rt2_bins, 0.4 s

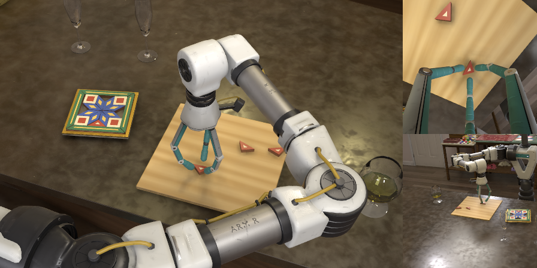R 528 -169 860, 0 0 -100, -100 -9 0, 28, tips 0 -21 199, 17 10 200, -18 10 200. Base. Camera -238 -502 1820, 64 28 -72, 40 -92 0

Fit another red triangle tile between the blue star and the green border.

0 128 128 122 128 128 128 212 128 128 128 128 128 128 128 128 128 128 128 128
